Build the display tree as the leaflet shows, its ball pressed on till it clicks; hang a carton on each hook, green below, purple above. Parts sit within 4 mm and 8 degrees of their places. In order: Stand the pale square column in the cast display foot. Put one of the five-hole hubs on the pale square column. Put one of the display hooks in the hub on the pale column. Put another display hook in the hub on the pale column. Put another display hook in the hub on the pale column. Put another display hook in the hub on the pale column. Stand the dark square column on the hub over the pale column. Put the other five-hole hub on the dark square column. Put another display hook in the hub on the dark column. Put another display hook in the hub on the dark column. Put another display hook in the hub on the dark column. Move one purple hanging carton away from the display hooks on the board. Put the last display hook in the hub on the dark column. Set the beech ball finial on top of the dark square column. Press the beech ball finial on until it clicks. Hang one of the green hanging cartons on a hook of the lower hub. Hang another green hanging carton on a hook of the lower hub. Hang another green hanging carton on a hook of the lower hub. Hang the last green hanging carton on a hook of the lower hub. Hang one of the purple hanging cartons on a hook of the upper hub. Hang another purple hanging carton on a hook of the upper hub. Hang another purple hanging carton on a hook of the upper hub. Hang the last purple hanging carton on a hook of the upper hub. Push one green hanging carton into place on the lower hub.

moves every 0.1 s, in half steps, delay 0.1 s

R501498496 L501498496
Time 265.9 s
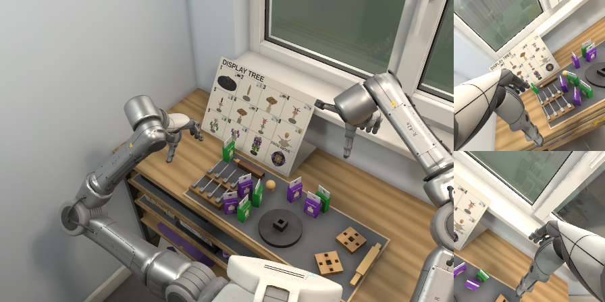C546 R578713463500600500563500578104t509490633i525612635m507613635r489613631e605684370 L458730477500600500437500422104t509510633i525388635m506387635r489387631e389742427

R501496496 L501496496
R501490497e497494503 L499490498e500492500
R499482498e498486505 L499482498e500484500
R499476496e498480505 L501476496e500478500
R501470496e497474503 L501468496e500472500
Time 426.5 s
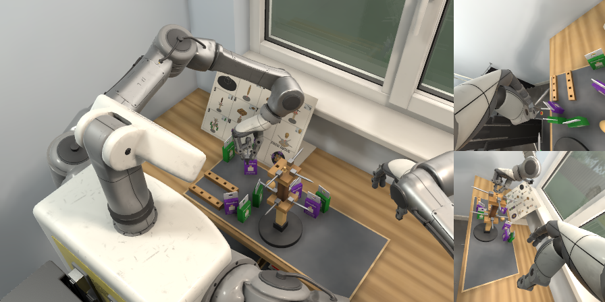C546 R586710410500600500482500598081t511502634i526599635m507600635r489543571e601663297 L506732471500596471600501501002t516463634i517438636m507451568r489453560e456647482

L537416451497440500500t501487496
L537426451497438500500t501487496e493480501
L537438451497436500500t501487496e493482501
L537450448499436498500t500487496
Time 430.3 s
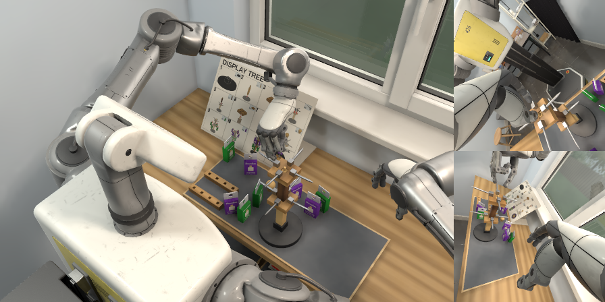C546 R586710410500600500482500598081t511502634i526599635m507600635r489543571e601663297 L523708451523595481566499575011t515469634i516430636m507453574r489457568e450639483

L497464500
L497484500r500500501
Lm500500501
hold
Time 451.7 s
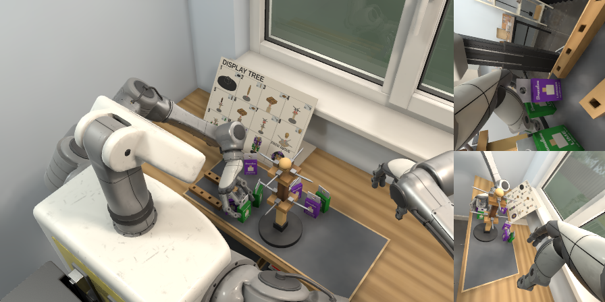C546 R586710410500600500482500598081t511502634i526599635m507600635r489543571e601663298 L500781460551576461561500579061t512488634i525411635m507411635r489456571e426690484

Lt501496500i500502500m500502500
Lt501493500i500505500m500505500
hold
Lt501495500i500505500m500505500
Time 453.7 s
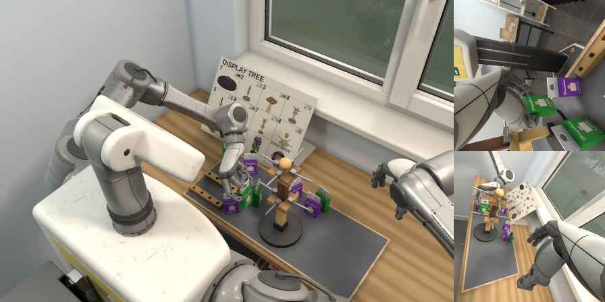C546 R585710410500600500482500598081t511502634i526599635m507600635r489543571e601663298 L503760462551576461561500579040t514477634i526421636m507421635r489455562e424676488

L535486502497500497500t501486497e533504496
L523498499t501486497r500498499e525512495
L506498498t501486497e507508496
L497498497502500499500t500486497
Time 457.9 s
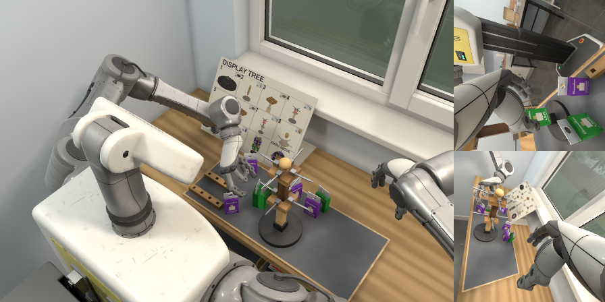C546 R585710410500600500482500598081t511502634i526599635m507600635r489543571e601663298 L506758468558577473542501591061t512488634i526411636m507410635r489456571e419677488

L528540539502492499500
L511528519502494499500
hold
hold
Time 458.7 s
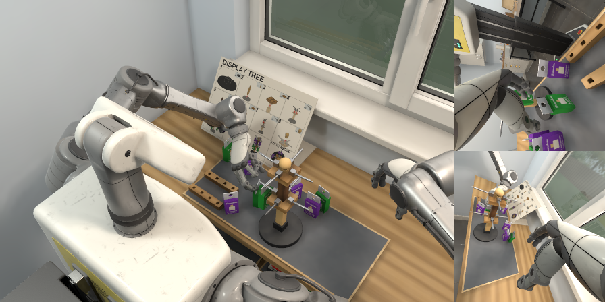C546 R586710410500600500482500598081t511502634i526599635m507600635r489543571e601663298 L511765475560576476537500593061t512488634i526411636m507410635r489456571e424682487

L499520498t501497500i499503500m500504500
L499542498503500500500i499501500m500502500
L497552497t500492499i499504499m500504499r500500498
L499550498t500499500i500502500m500501500r500501500
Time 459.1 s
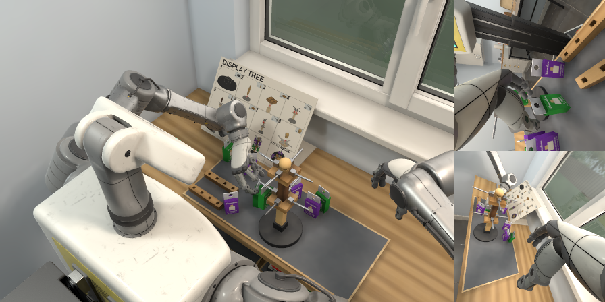C546 R586710410500600500482500598081t511502634i526599635m507600635r489543571e601663298 L511773475560577477537500593055t513484634i525413635m507413635r489456571e426687485

L497546497t500497500i500502500m500503500r499500500
L497538497t500502500m500500501r500500501
L499522498
Lm500499500
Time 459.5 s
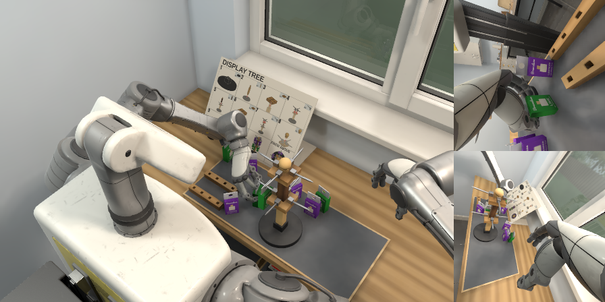C546 R586710410500600500482500598081t511502634i526599635m507600635r489543571e601663298 L511781475560577477537500593052t513483634i525415635m507415636r489457571e428692483

L499498498
hold
Lt500498500i500502500m500502500
Lt501495500i500505500m500505500
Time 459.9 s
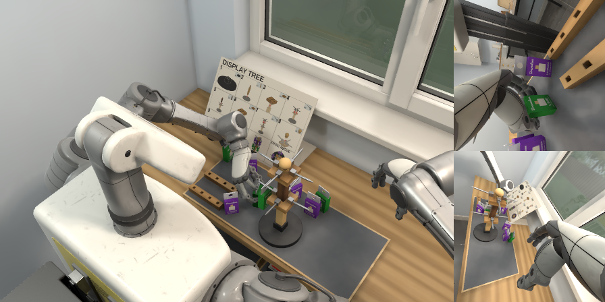C546 R586710410500600500482500598081t511502634i526599635m507600635r489543571e601663298 L511781475560577477537499593053t513484634i525415636m507415635r489457571e428693483

Lm500505500
Lt501496500i500505500m500505500
Lt501496500i500505500m500505500
Li500501500m500505500
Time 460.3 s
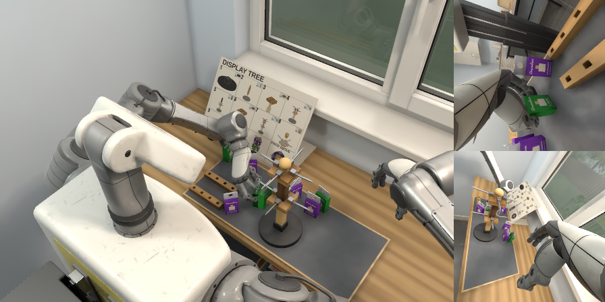C546 R586710410500600500482500598081t511502634i526599635m507600635r489543571e601663298 L511781475560577477537499593044t514480634i525420636m507420636r489457571e428693483

Lt500498500i500501500m500501500
Lt500492499i500503499m499503499r500500498
Lt501487498i500507499m499505498r500500497
Lt501486498m500506498r500500497
L496494498t501485498i499508499m500508498r500500497
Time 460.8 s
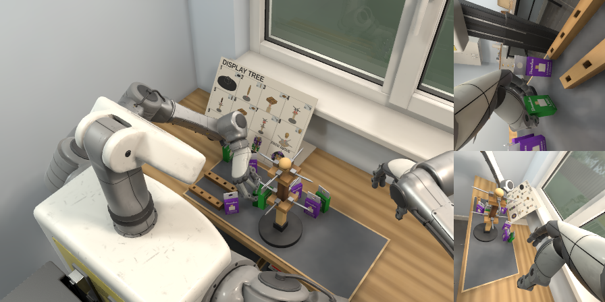C546 R586710410500600500482500598081t511502634i526599635m507600635r489543571e601663298 L512781475560577477537499593041t514478634i526421635m507421635r489456569e428693483

L496470498t501485498r500500497
L496446495500498500500t501486497i499508498r500500497e488462513
L483442470500492500500t501485497r500500497e463452518
L467452439500484500500t501485497r500499497
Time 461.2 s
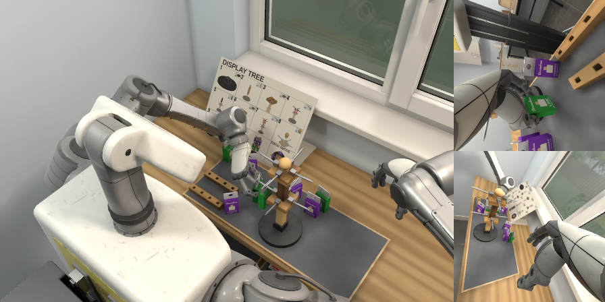C546 R586710410500600500482500598081t511502634i526599635m507600635r489543571e601663297 L511774474560577478535499594040t514478634i525422635m507422635r489456565e426688485

L454470418499480498500t501485497r500499497
L448482408497478500500t501485497r500499497
L447488403497476500500t501485497i499507499
L447490403499476498500t501485497r500499498
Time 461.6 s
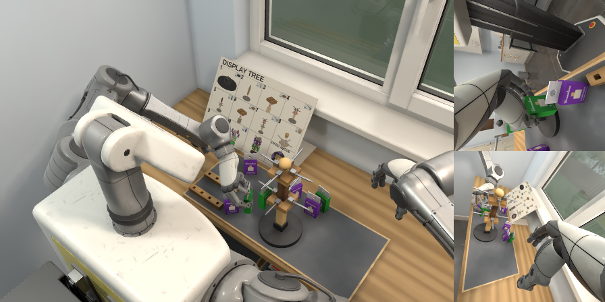C546 R585710410500600500482500598081t511502634i526599635m507600635r489543571e601663297 L502768457562577488520499598040t514478634i525422635m507422635r489455562e409681487

L449490402499474498500t501485497
L450490401497474500500t501485497r499498499
L456488398497466500500t501485497
L467484397499458498500t501485497
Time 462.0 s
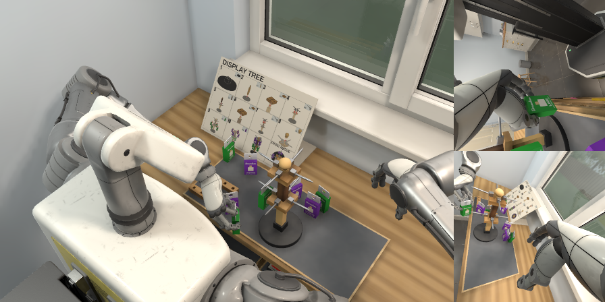C546 R585710410500600500482500598081t511502634i526599635m507600635r489543571e601663298 L492766437564577501499499600040t514478634i525422635m507422635r489454560e396679485

L485478402499450498500t501485497
L504476415499444498500t501485497e551520507
L531476447499442498500t501485497e562540502
L553478479499444498500t500485497e576548496
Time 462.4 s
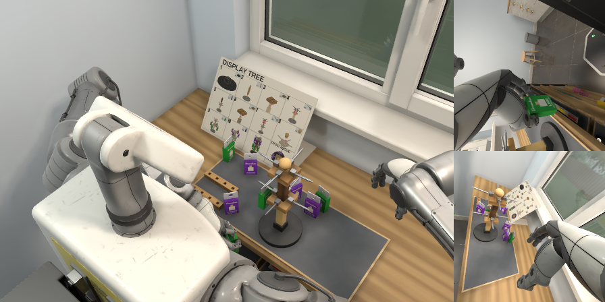C546 R586710410500600500482500598081t511502634i526599635m507600635r489543571e601663298 L491762419559577525461499592040t514478634i525422635m507422636r488453560e400680486

L575478508499446498500t500485497
L586482527500450500500t500485497
L579488535502462499500t500485497
L562494534502476499500t500485497
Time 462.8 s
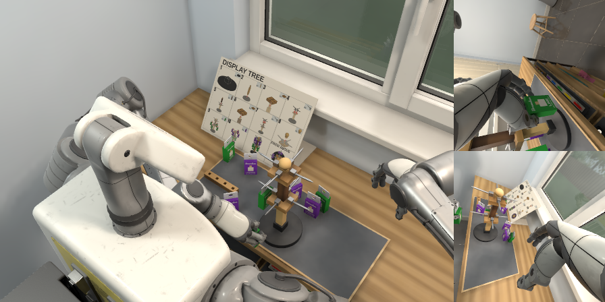C546 R586710410500600500482500598081t511502634i526599635m507600635r489543571e601663298 L508758424543577546427500569040t514478634i525422635m507422636r488453560e420690485

L534496521t500485497
L511498509502496499500t500485497
Lt500485497e506496500
Lt500485497
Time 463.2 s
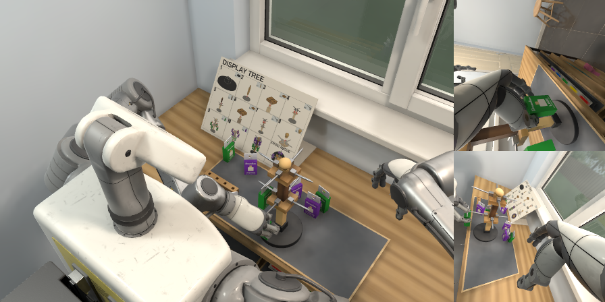C546 R586710410500600500482500598081t511502634i526599635m507600635r489543571e601663298 L513758427541577549424500565040t514478634i525422635m507422636r488453560e423690485

Lt500485497
Lt500485497
Lt500485497
Lt500485497
L501498504502502499500t500485497
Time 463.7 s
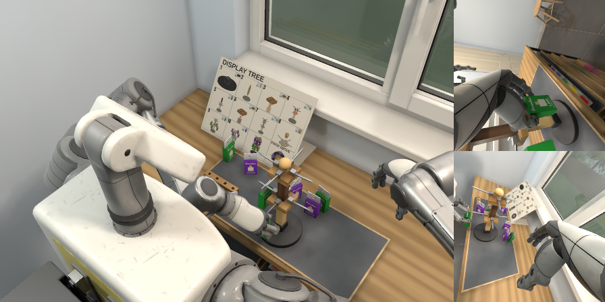C546 R586710410500600500482500598081t511502634i526599635m507600635r489543571e601663298 L513758427541577549424500565040t514478634i525422635m507422636r488453560e423689485

L506500513502504499500t500485497
L514502522t500485497
L519502526t500485497
L519504526t500485497
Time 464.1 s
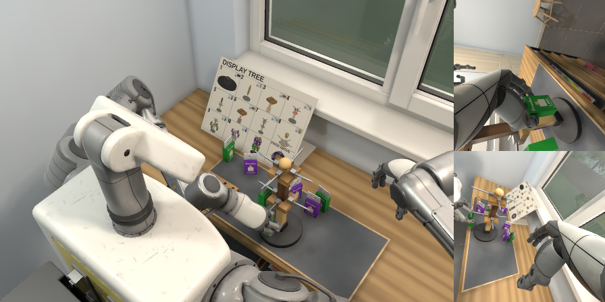C546 R586710410500600500482500598081t511502634i526599635m507600635r489543571e601663298 L516758431542576548425500566040t514478634i525422635m507422636r488453560e423688485

L518506521t500485497
L512504514t500485497
L504500505t500485497
Lt500485497
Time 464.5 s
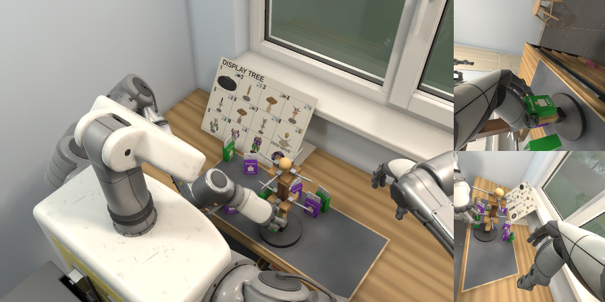C546 R586710410500600500482500598081t511502634i526599635m507600635r489543571e601663298 L519760435542577548425500566040t514478634i525422635m507422636r488453560e424687485

Lt500485497
Lt500485497
Lt500492499i500504500m500504499
L496500501t500499500i500501500m500501500
Lt500501500i500499500m500499500
L497500500
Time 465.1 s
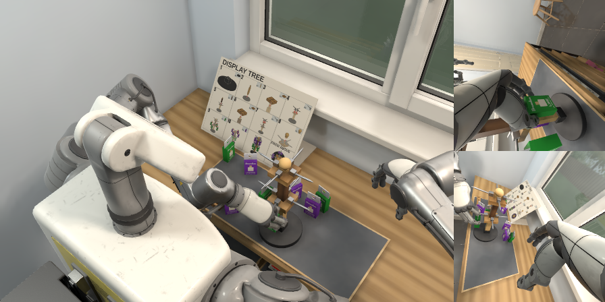C546 R586710410500600500482500598081t511502634i526599635m507600635r489543571e601663298 L519760435542577548425500566041t514479634i526421636m507422636r488453560e423687485

Lt500501500i500499500m500499500
Li500499500m500499500
L492488494t499504500i500495500m500495500r500500501
L482468479t499505500i500494500m500494500r500500504e506478508
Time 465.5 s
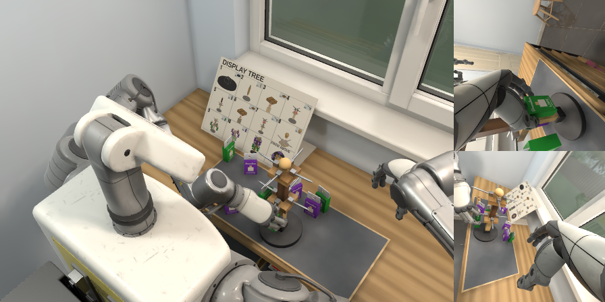C546 R586710410500600500482500598081t511502634i526599635m507600635r489543571e601663298 L519760435542577548425500566045t513481634i525420636m507420636r488453560e423687485

L474450469t500503500r501503507
L472438466r501503507
L467440486493494501500r501503506
L460450518480480498500r500501504
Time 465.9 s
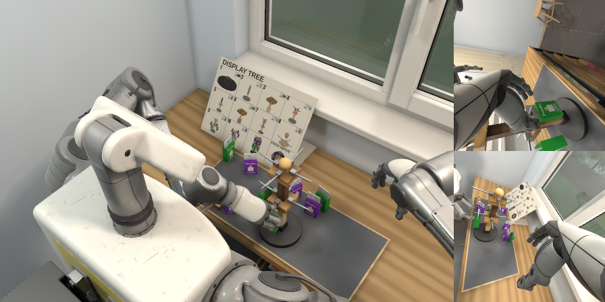C546 R586710410500600500482500598081t511502634i526599635m507600635r489543571e601663298 L513747429542578548424501565054t513484634i526414636m507414636r489456568e422681487

L449470548469466497500r500500503e402480505
L439496564462458495500e377494494
L437514574458454494500r500500501e368504481
L439522580456452495500
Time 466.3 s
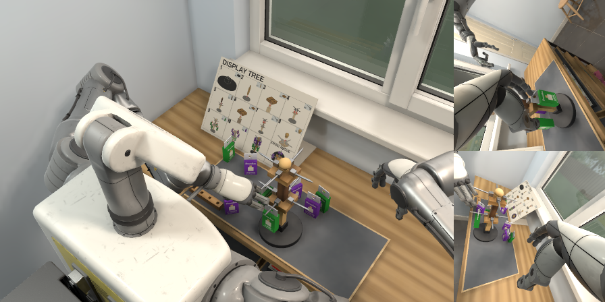C546 R586710410500600500482500598081t511502634i526599635m507600635r489543571e601663298 L503745439533587538411515542054t513484634i526414636m507414636r489456571e405679487

L446522588456454495500
L454522597456454495500
L461522606456452495500
L470520610459454495500
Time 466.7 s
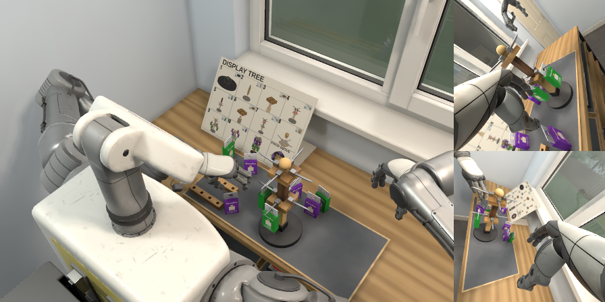C546 R585710410500600500482500598081t511502634i526599635m507600635r489543571e601663298 L491750458526595517403526502054t513484634i526414636m507414636r489457571e380678481

L475520613461456494500e466494484
L481518613462456495500e481500490
L486518617463458497500e495502497
L493516616465462496500e508504504
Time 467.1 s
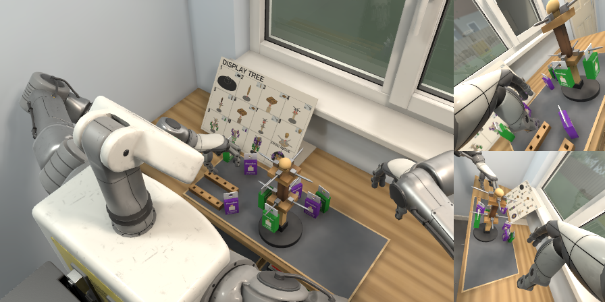C546 R585710410500600500482500598081t511502634i526599635m507600635r489543571e601663298 L487755482527596496410523462054t513484634i526414636m507414636r489457571e370676477

L499516616468464496500e523502512
L503516612471464496500e537498519
L506516613472464498500e549494524
L506516613472466498500
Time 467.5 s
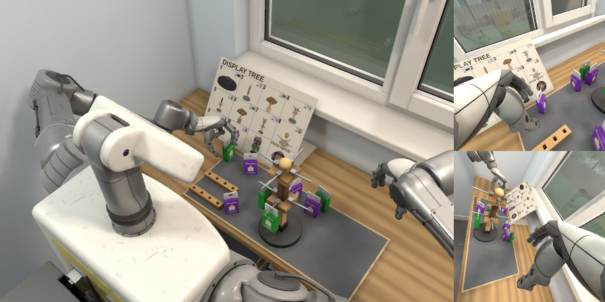C546 R585710410500600500482500598081t511502634i526599635m507600635r489543571e601663298 L486759507533592479425513435054t513484634i526414636m507414636r489457571e374676479

L504520601475470498500
L503530578480476498500
L503528547490484501500
L501514517
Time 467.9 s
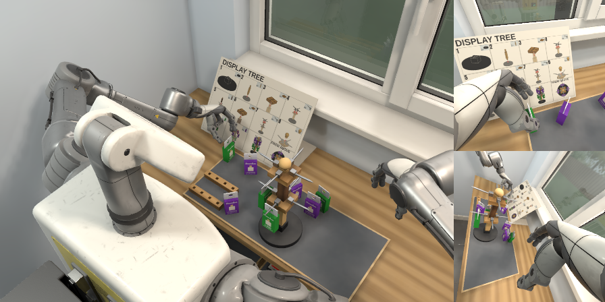C546 R586710410500600500482500598081t511502634i526599635m507600635r489543571e601663298 L488765528541586470440500420054t513484634i526414636m507414636r489457571e388675484

L500502500501498502500
hold
hold
hold
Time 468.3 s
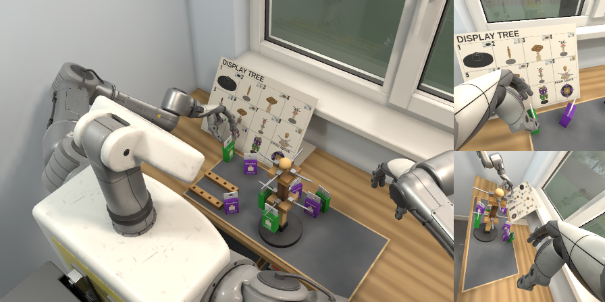C546 R585710410500600500482500598081t511502634i526599635m507600635r489543571e601663298 L488765528541586470441500419054t513484634i526414636m507414636r489457571e388675484

hold
hold
hold
L498498494
hold
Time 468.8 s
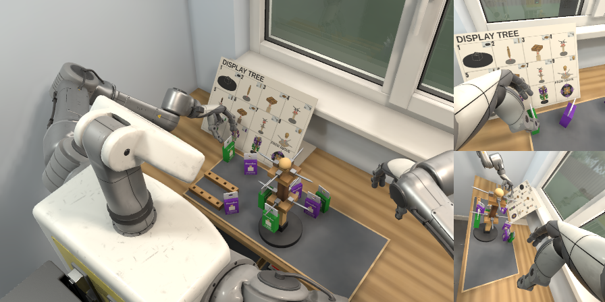C546 R585710410500600500482500598081t511502634i526599635m507600635r489543571e601663298 L488765528540587470441500419054t513484634i526414636m507414636r489457571e388675484

L500500497
hold
hold
L497518497
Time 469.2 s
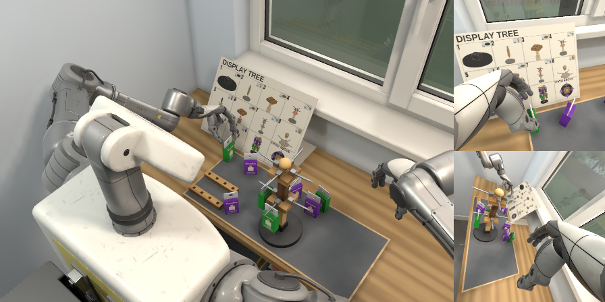C546 R585710410500600500482500598081t511502634i526599635m507600635r489543571e601663298 L488765528540587470441500419054t513484634i526414636m507414636r489457571e388676484

L497540497
L499550498
L500550497
L500544497
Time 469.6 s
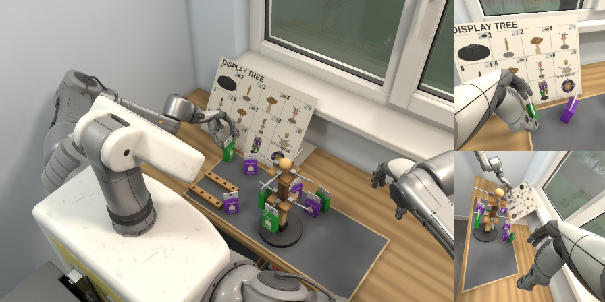C546 R585710410500600500482500598081t511502634i526599635m507600635r489543571e601663298 L488773528540587470441500419054t513484634i526414636m507414636r489457571e389682483

L497538497
L497522497
hold
hold
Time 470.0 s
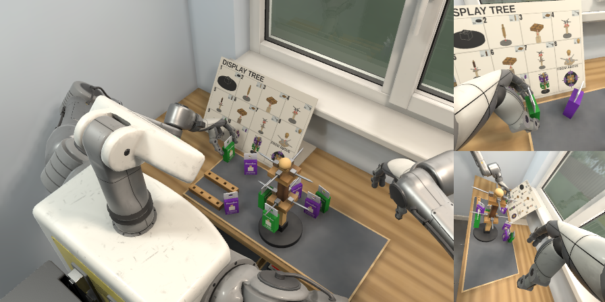C546 R585710410500600500482500598081t511502634i526599635m507600635r489543571e601663298 L488781528540587470441500419054t513484634i526414636m507414636r489457571e391689482

hold
L500498497t501496500i500504500m500504500
Lt501495500i500505500m500506500
Lt501495500i500505500m500506500
Lt501495500i500506500m500506500
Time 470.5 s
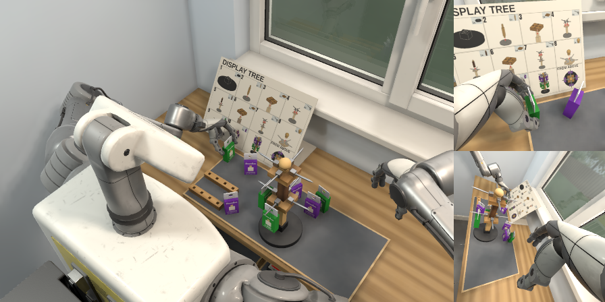C546 R585710410500600500482500598081t511502634i526599635m507600635r489543571e601663298 L488781528540587470441500419048t513482634i526417636m507418636r489457571e391689481

Lt501496500i500506500m500506500
Lt500501500i500506500m500501500
Lt500495499i500502499m500503498
Lt501488498i499503499m500505498r500500497
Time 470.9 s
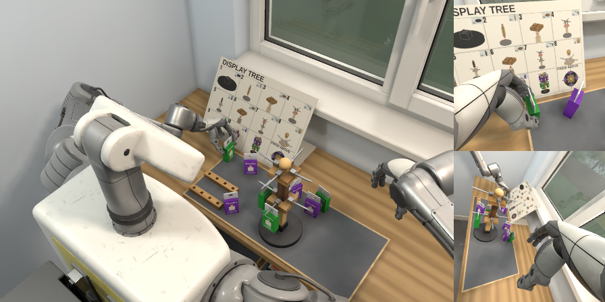C546 R585710410500600500482500598081t511502634i526599635m507600635r489543571e601663298 L488781528540587470441500419042t513480635i526422636m507422636r489457571e391689481

Lt502482497i499505499m499507498
Lt501484497i499506499r500500497
L503482495500504500500t501484497i499508499m499509498r500500497
L510456487500510500500t501485497r500500497
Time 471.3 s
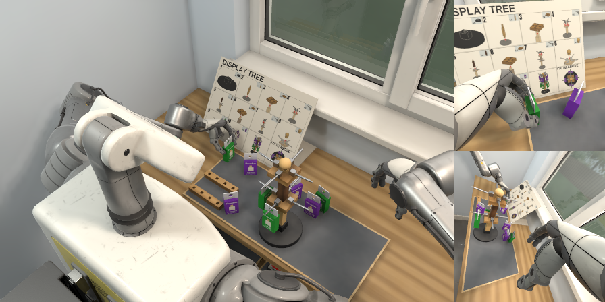C546 R585710410500600500482500598081t511502634i526599635m507600635r489543571e601663298 L488781528540587470441500419040t514478634i525422636m507422636r489456568e391689481

L523432475500518500500t501485497i500508498r500500497
L539418462500530500500t501485497r500500497
L546412453500538500500t501485497r500499497
L548410451500540500500t501485497r500499497
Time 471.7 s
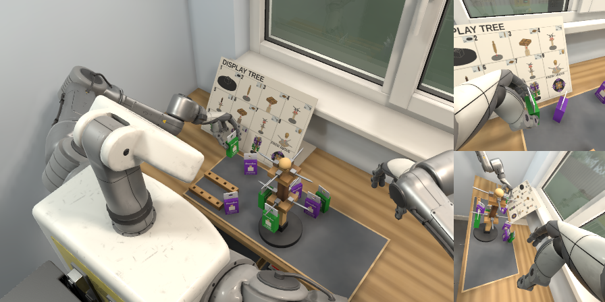C546 R585710410500600500482500598081t511502634i526599635m507600635r489543571e601663298 L493769523536587465431500428040t514478634i526423635m506422636r489456565e394676486

L550412450500540500500t501485497
L553414448498542501500t501485497m500508498r500499498
L556420442498546501500t501484497
L562430437500550500500t501484497r500499499e588452504
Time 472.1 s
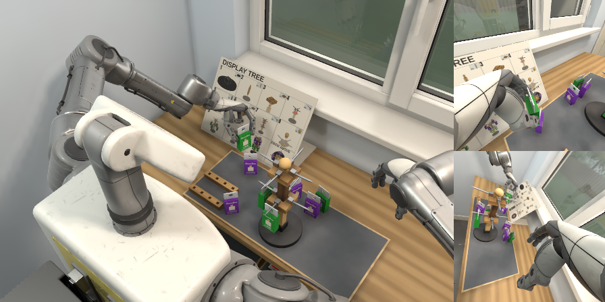C546 R585710410500600500482500598081t511502634i526599635m507600635r489543571e601663298 L504750512525587457413501451040t514479634i526423635m506423636r489455562e406657490

L570444431500556500500t501484497i499507499r499499499e597470500
L576458425498560501500t501485497
L580474422498562501500t501485497
L582492420500562500500t501484497
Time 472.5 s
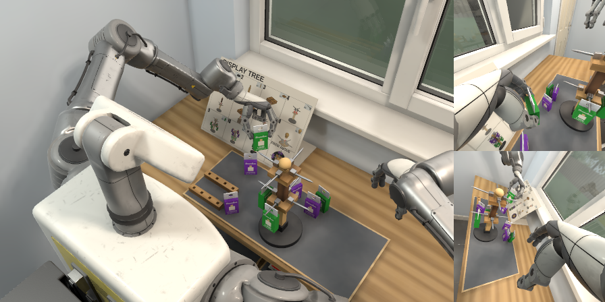C546 R585710410500600500482500598081t511502634i526599635m507600635r489543571e601663298 L520738495503587450400501495040t514479634i526423635m507422636r489454560e431648489

L579514420500560500500t501484497
L573536422500556500500t500484497e628578462
L569552426500554500500t500485497e628598447
L565560432500552500500t500485497e628618426
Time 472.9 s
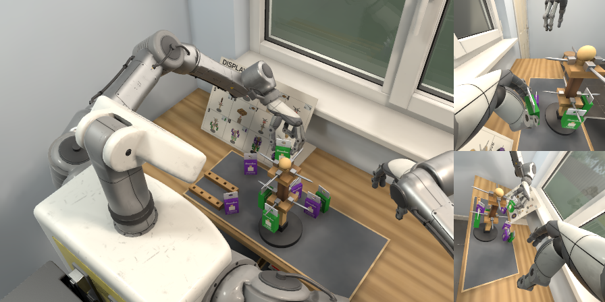C546 R586710410500600500482500598081t511502634i526599635m507600635r489543571e601663298 L534741481484587453406501534040t514478634i526422635m507422636r488454560e451657484

L552558435500544500500t500484497e611618417
L531556440502532499500t500484497e577606427
L512540458502520499500t500484497e544578444
L497518481t500485497e522544471
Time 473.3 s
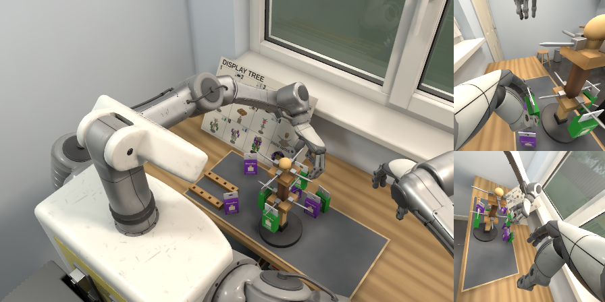C546 R586710410500600500482500598081t511502634i526599635m507600635r489543571e601663297 L546754468469587461422501562040t514478634i526423635m507422636r488454560e473678470

Lt500485497
Lt500484497
Lt500484497
Lt500484497m500508497
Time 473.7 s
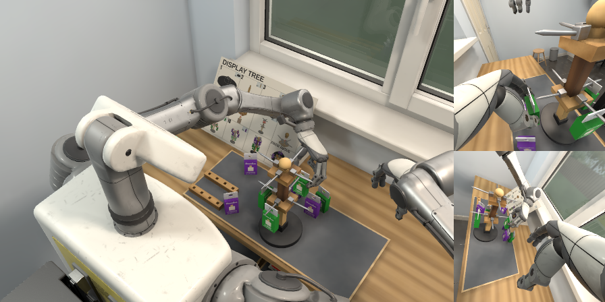C546 R585710410500600500482500598081t511502634i526599635m507600635r489543571e601663298 L546757466468587462424501565040t514478634i526423635m507422636r488454560e475682467

Lt500485497
Lt500485497
Lt500485497
L490494498t500485497
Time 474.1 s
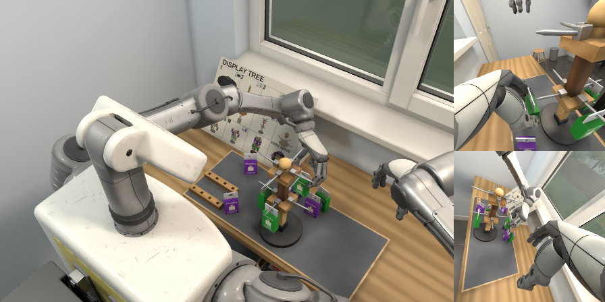C546 R586710410500600500482500598081t511502634i526599635m507600635r489543571e601663297 L546757466468587462424500565040t514479634i526423635m507423635r488454560e475682467

L489494496t500485497
L490496498t500484497
Lt500484497
Lt500485497
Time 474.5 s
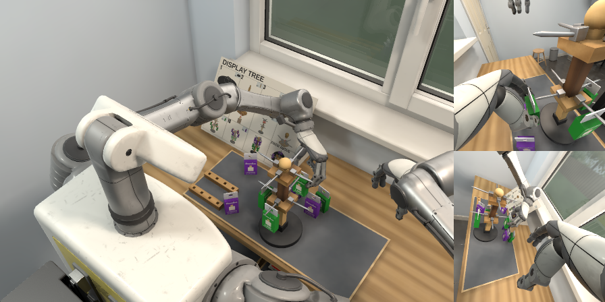C546 R586710410500600500482500598081t511502634i526599635m507600635r489543571e601663297 L546757466468587462424500565040t514479634i526423635m507423635r488454560e474681468

Lt500485497
L490500495t500485497
L483504486498500501500t500484497
L476506478497498503500t500484497
L472504474t500485497
